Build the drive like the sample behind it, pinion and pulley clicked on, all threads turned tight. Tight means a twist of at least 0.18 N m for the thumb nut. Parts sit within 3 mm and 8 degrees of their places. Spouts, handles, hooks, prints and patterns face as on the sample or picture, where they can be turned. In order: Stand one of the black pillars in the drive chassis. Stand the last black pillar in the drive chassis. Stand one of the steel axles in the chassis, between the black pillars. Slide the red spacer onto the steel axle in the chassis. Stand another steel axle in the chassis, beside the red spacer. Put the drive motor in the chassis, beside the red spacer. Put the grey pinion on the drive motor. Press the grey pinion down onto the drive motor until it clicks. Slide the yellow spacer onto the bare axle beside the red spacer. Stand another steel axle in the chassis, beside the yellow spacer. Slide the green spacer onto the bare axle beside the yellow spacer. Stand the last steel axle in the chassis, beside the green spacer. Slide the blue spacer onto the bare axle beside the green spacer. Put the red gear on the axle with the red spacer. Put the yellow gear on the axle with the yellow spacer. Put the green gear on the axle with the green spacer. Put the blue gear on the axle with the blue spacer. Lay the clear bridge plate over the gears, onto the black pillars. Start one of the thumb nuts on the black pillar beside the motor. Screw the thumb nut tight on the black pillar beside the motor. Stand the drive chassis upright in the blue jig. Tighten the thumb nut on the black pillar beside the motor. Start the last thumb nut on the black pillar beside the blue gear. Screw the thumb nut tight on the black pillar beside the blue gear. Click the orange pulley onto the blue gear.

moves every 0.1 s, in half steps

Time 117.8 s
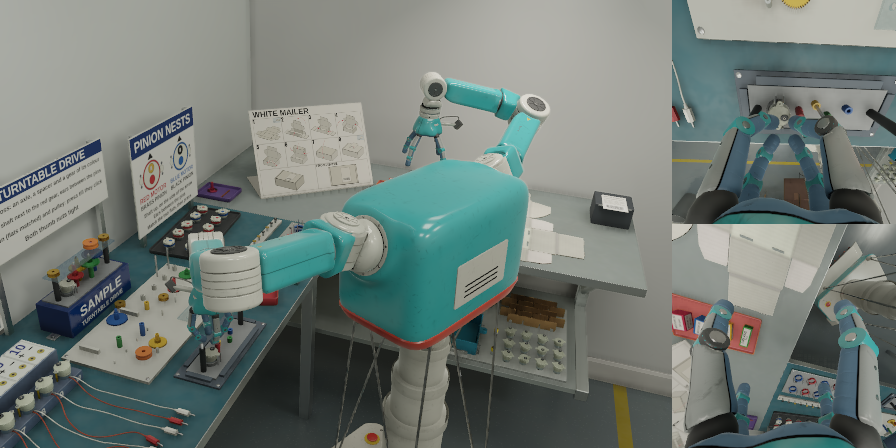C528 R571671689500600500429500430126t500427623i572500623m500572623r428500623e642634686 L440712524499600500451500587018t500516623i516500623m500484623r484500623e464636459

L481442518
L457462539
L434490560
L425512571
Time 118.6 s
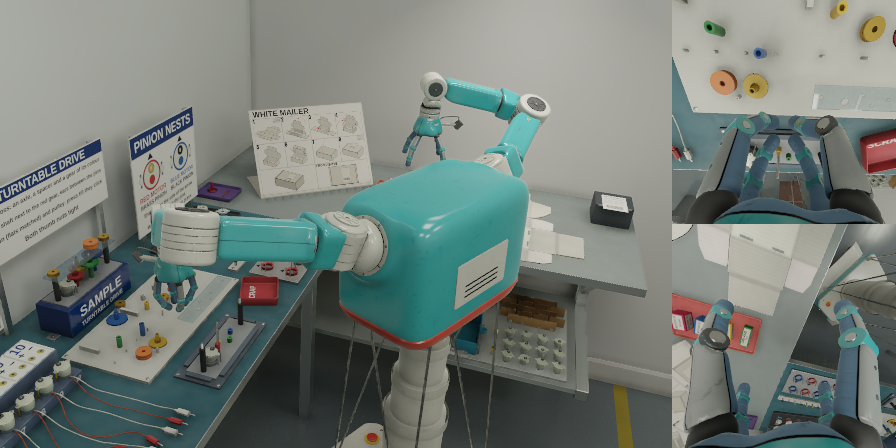C528 R571671689500600500429500430126t500427623i572500623m500572623r428500623e642634686 L415709548500600500451500587018t500516623i516500623m500484623r484500623e441630485

L425518571
L427516570
L432518564
L441518552
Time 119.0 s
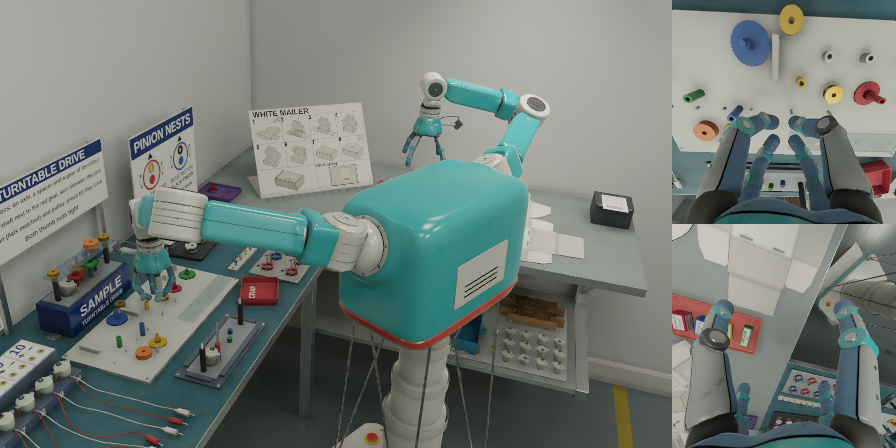C528 R571671689500600500429500430126t500427623i572500623m500572623r428500623e642634686 L400714563501600500451500587018t500516623i516500623m500484623r484500623e433632505

L453516542
L472512526
L486508512
L495504503
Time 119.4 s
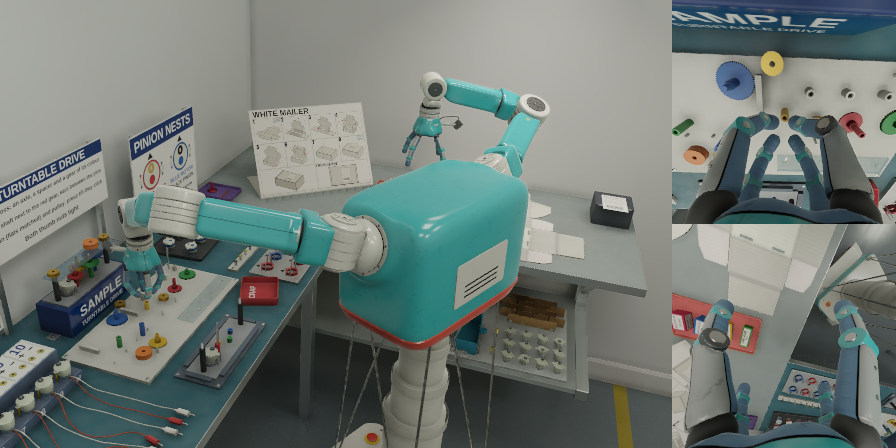C528 R571671689500600500429500430126t500427623i572500623m500572623r428500623e642634686 L393717570501600501451500587018t500516623i516500623m500484623r484500623e430635514

hold
hold
L502498499
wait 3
L500506500500498500500
